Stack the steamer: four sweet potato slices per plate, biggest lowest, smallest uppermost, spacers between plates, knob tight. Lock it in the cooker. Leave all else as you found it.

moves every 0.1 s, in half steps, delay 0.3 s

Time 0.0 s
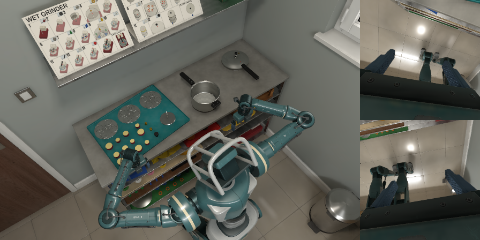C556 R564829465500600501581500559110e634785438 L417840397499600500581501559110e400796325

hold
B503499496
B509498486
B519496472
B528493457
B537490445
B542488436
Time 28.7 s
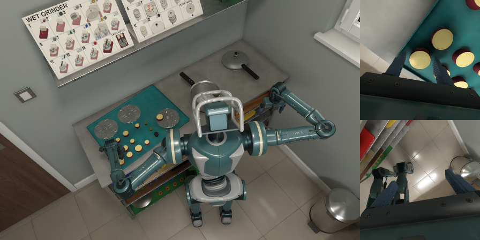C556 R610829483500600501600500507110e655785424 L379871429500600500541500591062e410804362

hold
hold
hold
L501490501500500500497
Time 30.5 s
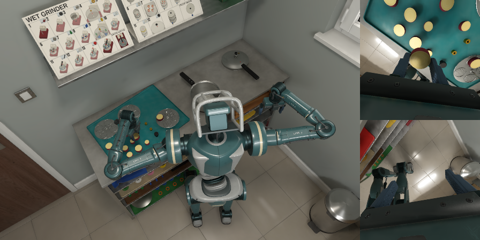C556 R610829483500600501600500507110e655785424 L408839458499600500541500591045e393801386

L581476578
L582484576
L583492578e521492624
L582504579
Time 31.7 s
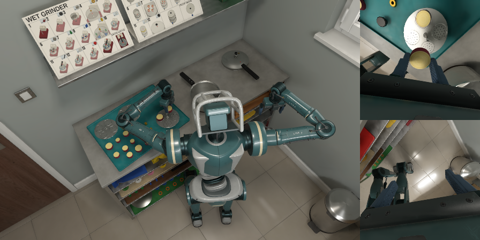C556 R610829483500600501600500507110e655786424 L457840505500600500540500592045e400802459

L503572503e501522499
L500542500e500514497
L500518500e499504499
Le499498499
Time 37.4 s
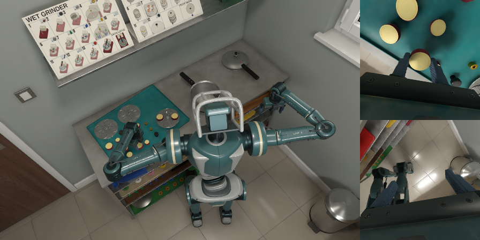C556 R610829483500600501600500507110e655786424 L408864455500600500541500591045e396796381

L573488574500508500500
L575496575500508500500
L576502574500508500500
L573506574500508500500e508518623
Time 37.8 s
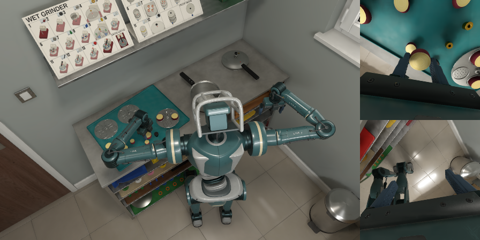C556 R610829483500600501600500507110e655786424 L421859468500600500546500589045e389799400

L572512573501508499500e520510618
L572522570501508499500e527514608
L564530563501508499500
L543536542
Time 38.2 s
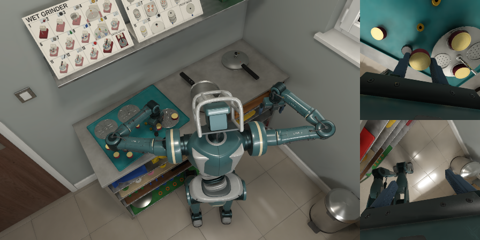C556 R610829483500600501600500507110e655786424 L438859486499600500552501586045e388804427

L519534520500502500500
L506522505
hold
hold
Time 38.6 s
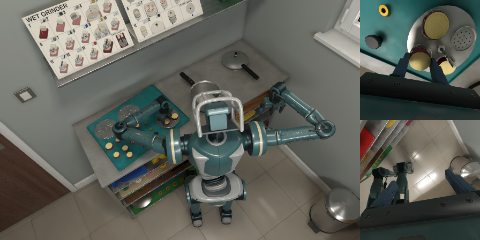C556 R610829483500600501600500507110e655786424 L450865497500600500555500583045e394807447

hold
L499506499
L499514499500500500510
hold
hold
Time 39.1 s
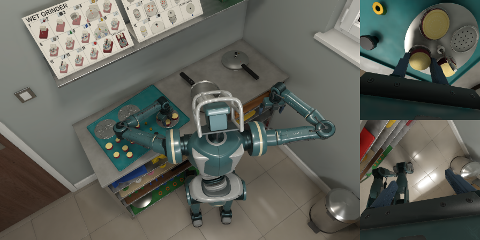C556 R610829483500600501600500507110e655786424 L450867498500600500556500583045e394809448

L500500500
L500498500
L500482500
L499462499
L491434498
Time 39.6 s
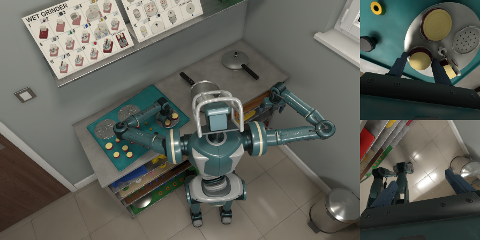C556 R610829483500600501600500507110e655786424 L450869498500600500556500583055e394809448

L483412495
L468404487
L452410478500500500507
L433424472
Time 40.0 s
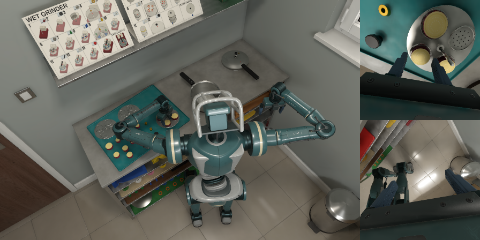C556 R610829483500600501600500507110e655786424 L450864497500600500556500583055e394807447

L420438469
L410456465
L406470461
L402484460
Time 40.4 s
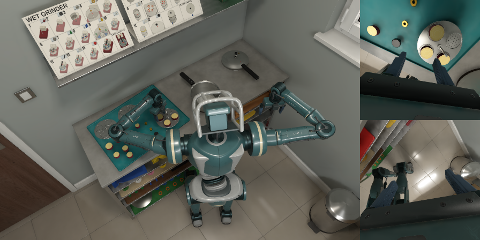C556 R610829483500600501600500507110e655786424 L442844494500600500556500583062e390802438

L402494460
L402504460
L400510458
L400516458
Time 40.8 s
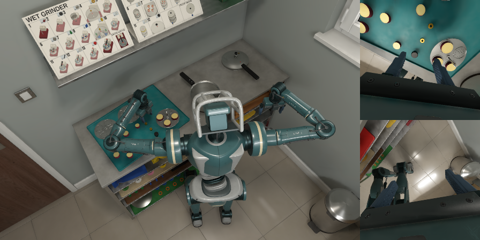C556 R610829483500600501600500507110e655786424 L420835485500600500556500583062e387801420

Re501500499 L402522460e508506440
L403528461
L403532461
L406538461
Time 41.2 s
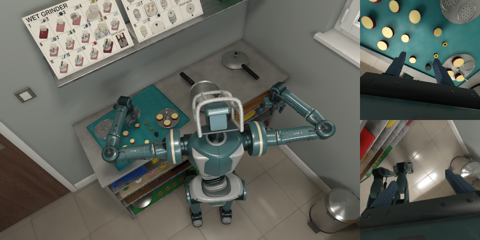C556 R610829483500600501600500507110e655786424 L399837476501600500555500583062e388800404

L409544461
L412550464
L416556465
L423564469e501506490
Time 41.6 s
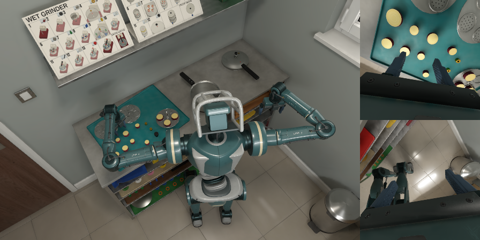C556 R610829483500600501600500507110e655786424 L379844468501600500555500583062e390801395

L436570472
L458562484
L480546493
L494522497
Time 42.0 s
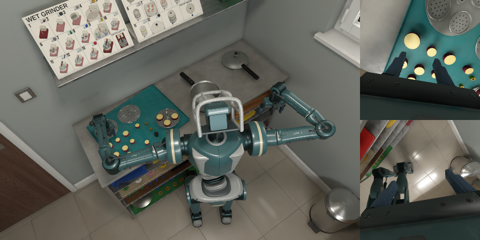C556 R610829483500600501600500507110e655786424 L361856460501600500555500583062e391801392

L499508499501500501500
L500500500
hold
hold
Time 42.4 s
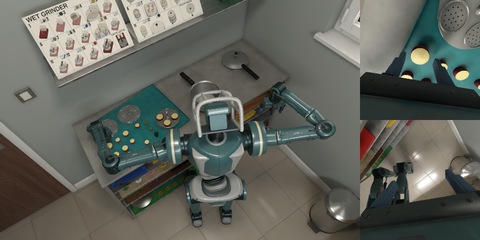C556 R610829483500600501600500507110e655786424 L355866458501600500556500583062e391801393

hold
L503510500
L503520500
L503526500
L500524500
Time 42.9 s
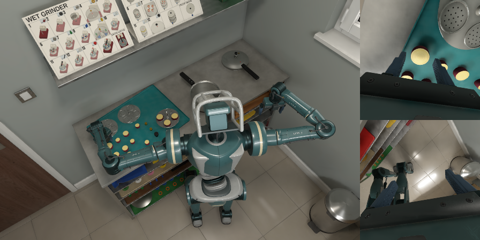C556 R610829483500600501600500507110e655786424 L355866458500600500556500583062e391801392

L500514500
hold
hold
L500500500500500500481
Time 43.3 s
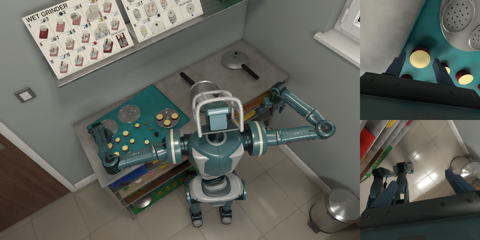C556 R610829483500600501600500507110e655786424 L356870458500600500556500583062e391801393

hold
hold
hold
L500498500
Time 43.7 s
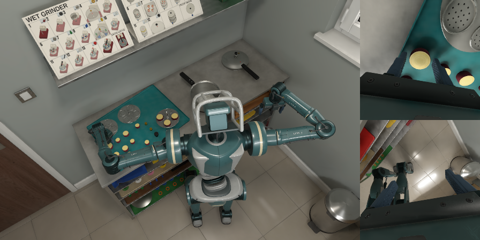C556 R610829483500600501600500507110e655786424 L356871458500600500556500583054e391801393

L501482501
L509464505500500500497
L531448522
L556440540
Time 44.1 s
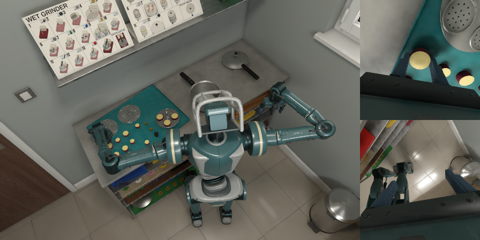C556 R610829483500600501600500507110e655786424 L356871458500600500556500583045e391801393

L575446554
L584460559
L590474562
L591480563
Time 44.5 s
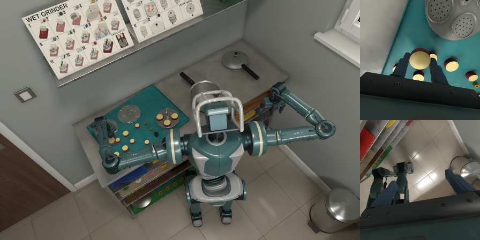C556 R610829483500600501600500507110e655786424 L364859464500600501556500583045e391801393

L592486562
L590490562
L590492562
L591494563
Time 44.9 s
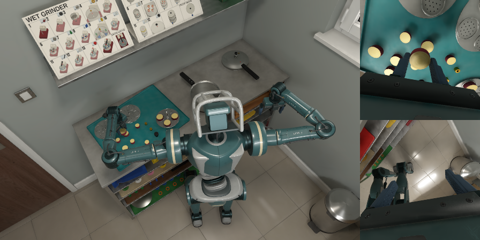C556 R610829483500600501600500507110e655786424 L380854475500600500556500583045e389801400

L591498563
L591500563
Re499500501 L592504562499500499500e509500589
L591506563
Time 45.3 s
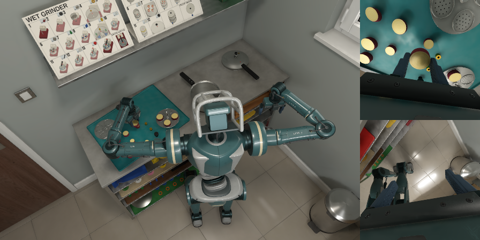C556 R610829483500600501600500507110e655786424 L399852488500600500555500583045e387801414

L591506563
L592512562
L590518562
L588524561
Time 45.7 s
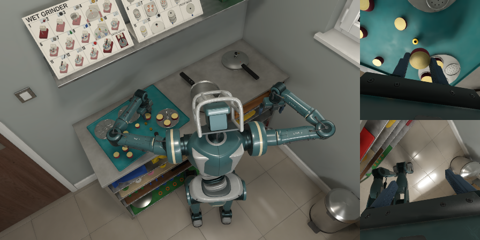C556 R610829483500600501600500507110e655786424 L421853504500600500555501583045e389802433

L585532558
L576540553e545510570
L550544534
L522538517
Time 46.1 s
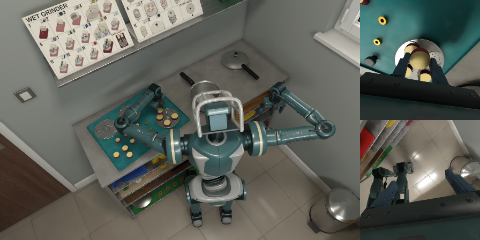C556 R610829483500600501600500507110e655786424 L440857517500600499555501583045e397804453

L506524505
L500508500
hold
hold
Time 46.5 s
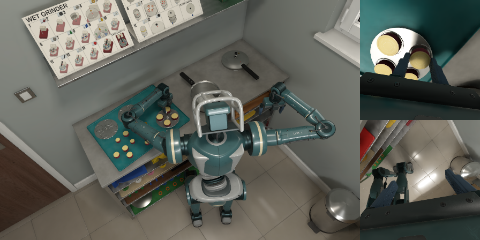C556 R610829483500600501600500507110e655786424 L449865523500600500555501583045e404807464

L500506500
L501510499500500500510
L501508499
hold
